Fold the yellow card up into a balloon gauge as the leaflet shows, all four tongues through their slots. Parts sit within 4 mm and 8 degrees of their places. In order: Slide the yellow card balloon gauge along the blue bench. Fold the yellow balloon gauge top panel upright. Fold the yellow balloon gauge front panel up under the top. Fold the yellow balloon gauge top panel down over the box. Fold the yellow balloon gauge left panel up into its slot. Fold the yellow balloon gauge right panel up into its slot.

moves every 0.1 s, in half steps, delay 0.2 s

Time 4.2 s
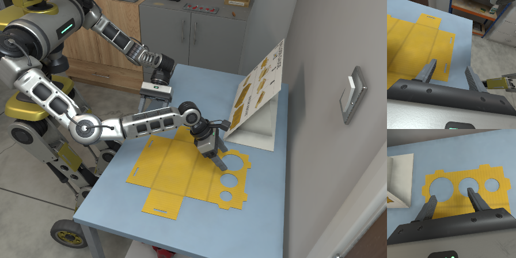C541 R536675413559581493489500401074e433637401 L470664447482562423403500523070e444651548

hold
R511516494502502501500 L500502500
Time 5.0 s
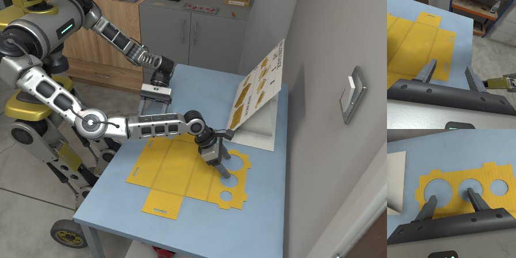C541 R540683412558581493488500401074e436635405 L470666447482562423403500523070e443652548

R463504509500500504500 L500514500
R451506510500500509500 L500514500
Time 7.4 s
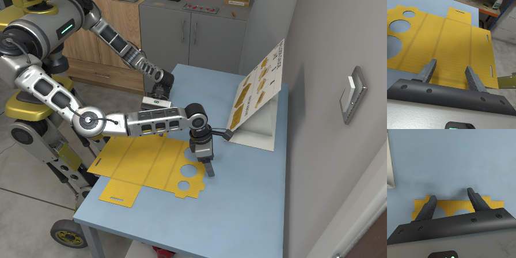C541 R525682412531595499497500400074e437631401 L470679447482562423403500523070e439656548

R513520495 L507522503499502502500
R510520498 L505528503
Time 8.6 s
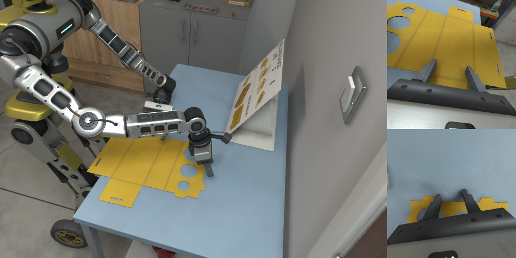C541 R525685412531595499497500400050e437632402 L471684446482559421403500523070e437657547

R495484502528496502500
R492480503530500501500
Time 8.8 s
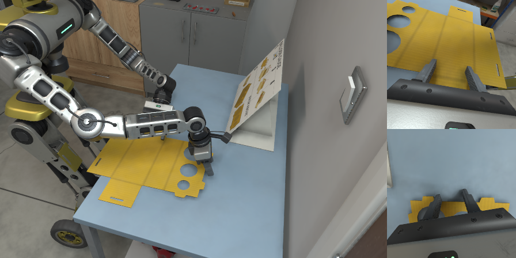C541 R524684412532595502498503400050e436632401 L471684446482559421403500523070e437657547

R489474504530508501500
R485470504528516502500
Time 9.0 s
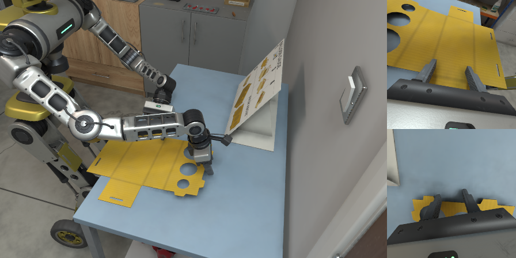C541 R524682412532594513498514401050e435632399 L471684446482559421403500523070e437657547

R480464504522520504500
R480456504516522508500
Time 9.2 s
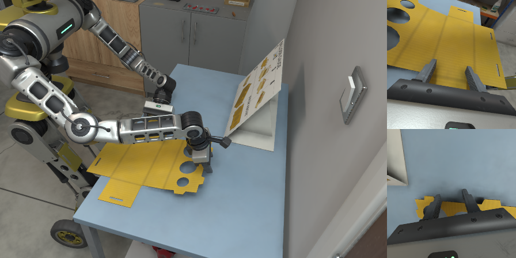C541 R523679412533592521494524403050e434632397 L471684446482559421403500523070e437657547

R478450505510520511500e496496489
R467440509508512517500e502488492
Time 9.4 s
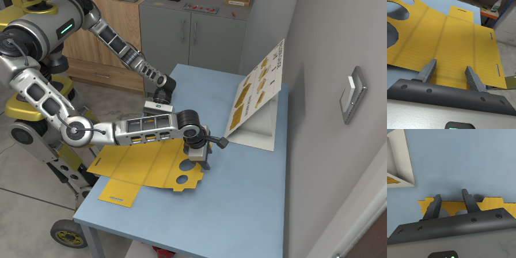C541 R521675412534591525486531406050e432633394 L471684446482559421403500523070e437657547

R455434512509504524500e504480491
R444434516511500529500
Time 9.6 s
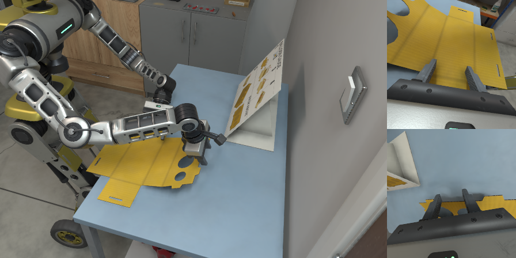C541 R519669413532591525478533408050e431632393 L471684446482559421403500523070e437657547

R436438519511498529500 L497530505
R429446520508498521500
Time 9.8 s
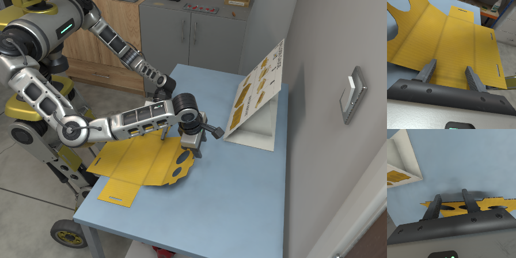C541 R513661414524593528474534409050e431630392 L471684446482559421403500523070e437657547

R423454519505498513500e472494460
R420468520502494505500e459490446
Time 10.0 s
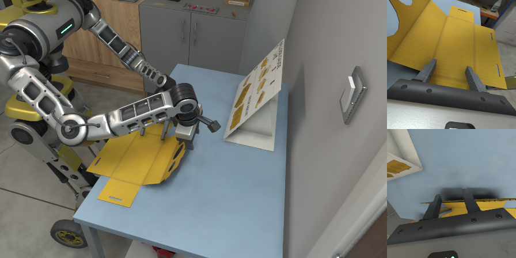C541 R506655416514594531472534410050e432628390 L471684446482559421403500523070e437657547

R420480520501492503500e454486443
R426492521500492500500e454490452
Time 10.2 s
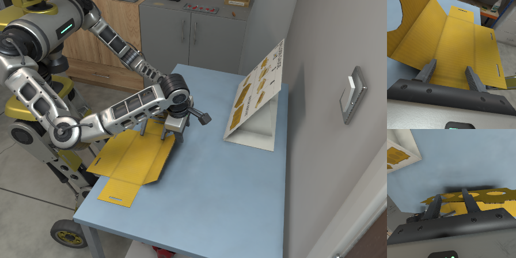C541 R498650418511594532471534410050e429628387 L471684447482559421403500523070e437657547

R436500523501492498500e459500465
R443510527501492498500
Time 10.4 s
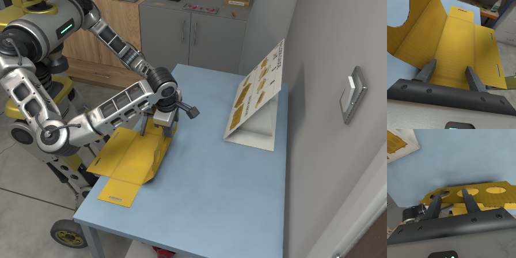C541 R489648420511594532474534409050e424627380 L471684446482559421403500523070e437657547

R450516527500492496500
R457526526500492496500
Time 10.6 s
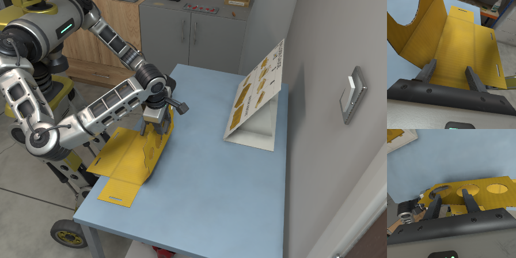C541 R483648423511594532477534409050e419626376 L471684446482559421403500523070e437657547

R465532523501494498500
R478524514
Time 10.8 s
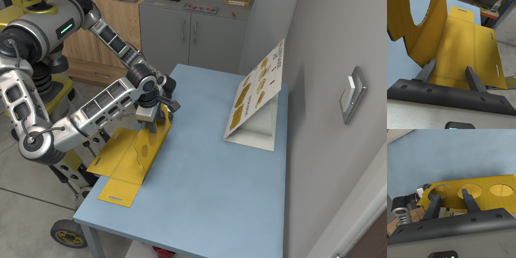C541 R477650426512594532481534408050e416628374 L471684446482559421403500523070e437657547

hold
hold
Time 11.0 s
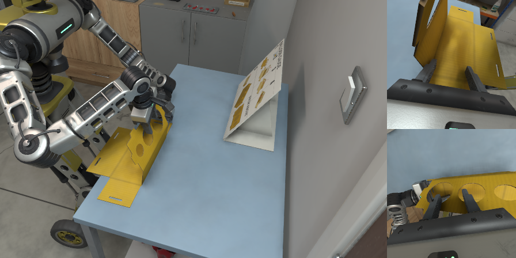C541 R474653428512594532482534408050e413630373 L471684447482559421403500523069e437657547

hold
hold
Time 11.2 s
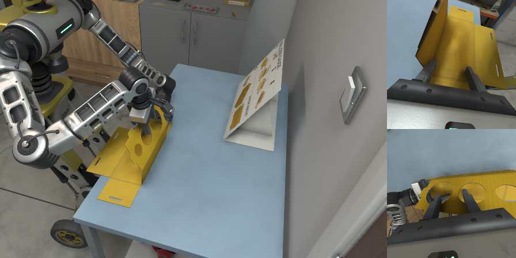C541 R473653428512594532482534408050e412630373 L471684447482559421403500523070e437657547

hold
R504504500
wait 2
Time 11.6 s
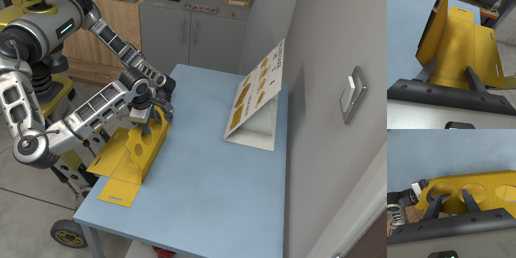C541 R473653428512594532482534408050e412630373 L471684447482559421403500523070e437657547

R503502499
hold
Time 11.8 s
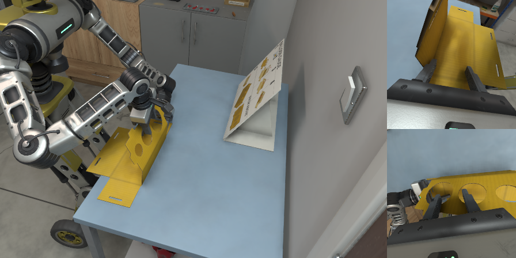C541 R473654428512594532482534408050e412630373 L471684447482559421403500523070e437657547

R500504500
R481522509500502500500
R463544518500504500500
R458562520
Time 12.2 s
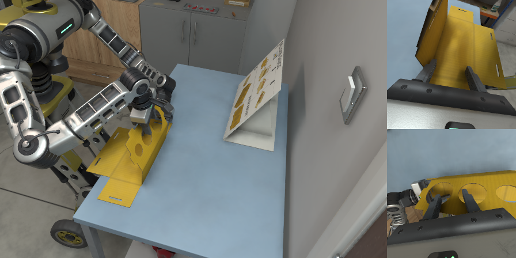C541 R473654429512594532482534408050e412630373 L471684447482559421403500523069e437657547

R463570518501502503500
R474574519502502505500
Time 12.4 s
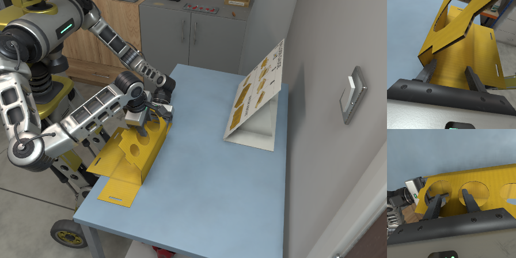C541 R468659431513594532481534408050e409632372 L470684447481559421403500523069e437657547

R484570519503504504500
R493564514504502502500
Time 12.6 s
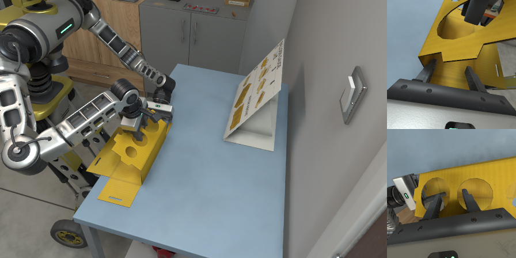C541 R464667433512594532480534408050e405634371 L470684447481559421403500523069e437657547

R496556509
R500548504
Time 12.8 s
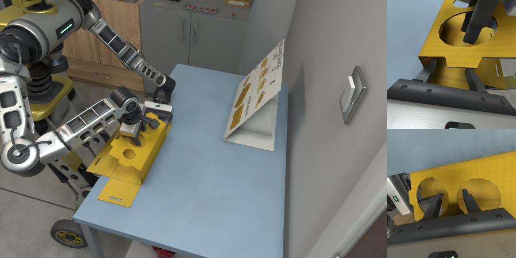C541 R463674434511594533479534409050e403637372 L470684447481559421403500523069e437657547

R502540501
R501534498
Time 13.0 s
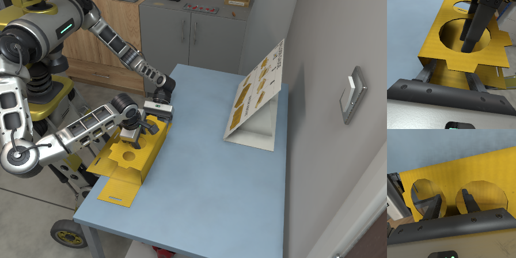C541 R462679435511594533479535409050e401639373 L470684447482559421403500523069e437657547

R501528498
R501526498
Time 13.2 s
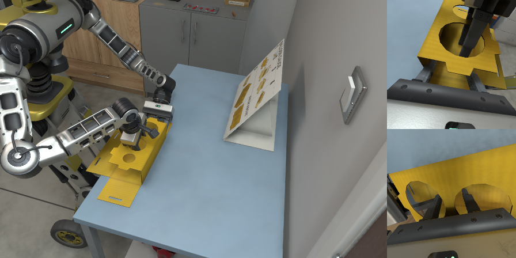C541 R462683435511594533479535409050e400640373 L470684447481559421403500523069e437657547

hold
hold
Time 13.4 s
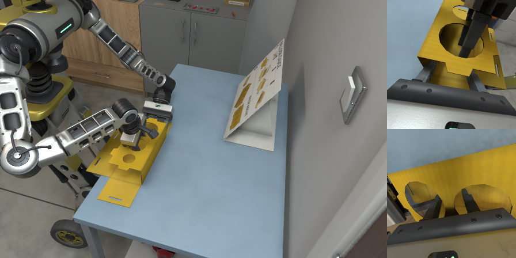C541 R462683435511594533479535409049e400640373 L470684447482559421403500523070e437657547

L500510513512500499481
L498492528517500497500
L494476555530498488500
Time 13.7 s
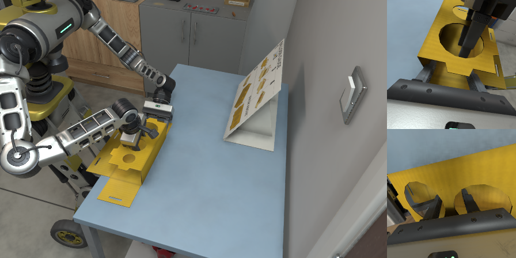C541 R462683435511594533479534408048e400640373 L470684447481559421403500523070e437657547

L489466576540500477500
L464478572540510466500
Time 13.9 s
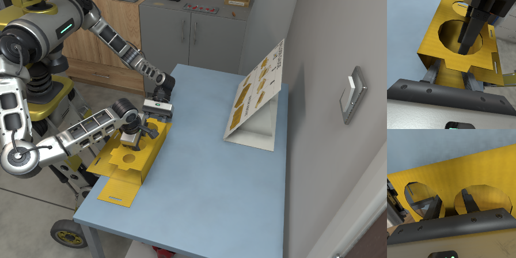C541 R462683435511594532479534408048e400640373 L470683450482563425403500523051e438656549

L441490552536522457500
L428494541531530453500
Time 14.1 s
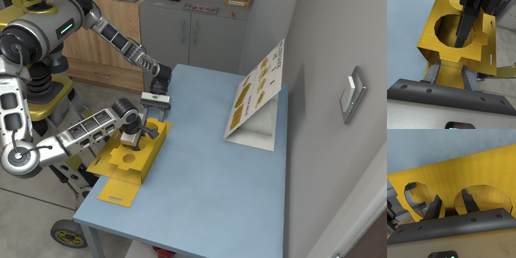C541 R462683435511594532479534408048e400640373 L469679457488574434403505523051e440653555

L426494536530534454500e514482513
L428496522528538460500e520484490
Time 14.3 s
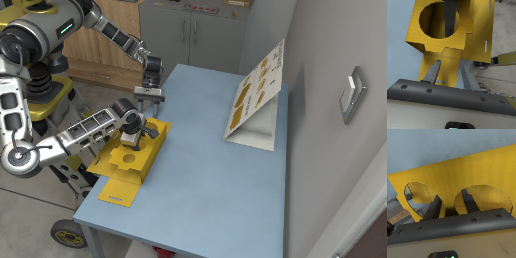C541 R462683435511594532479534408048e400640373 L462678463496583445406516531051e441651559

L434500504527544466500e525486465
L441506479527552480500
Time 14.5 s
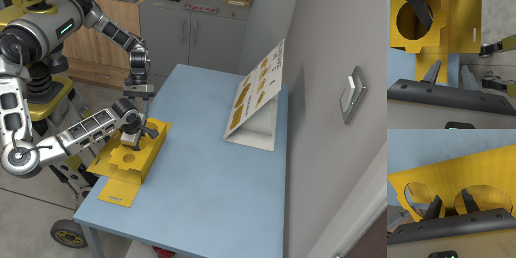C541 R462683435511594532479534408048e400640373 L454677467505589454415528545051e442649561

L450512457528556493500
L455516446527558499500
